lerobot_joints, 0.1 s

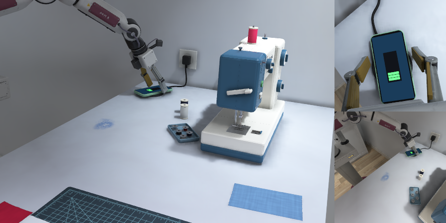R joints -49 65 57 13 31 157, 529 623 791, 22 42 -88, 89 -46 0, 95. Camera 1181 -750 1254, -37 86 -36, 91 41 3
{"j1.pos": -48.5, "j2.pos": 65.4, "j3.pos": 57.3, "j4.pos": 12.8, "j5.pos": 30.7, "j6.pos": 156.5, "grip.pos": 66}

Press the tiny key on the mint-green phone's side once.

{"j1.pos": -48.8, "j2.pos": 68.0, "j3.pos": 51.5, "j4.pos": 11.6, "j5.pos": 33.6, "j6.pos": 158.1, "grip.pos": 66}
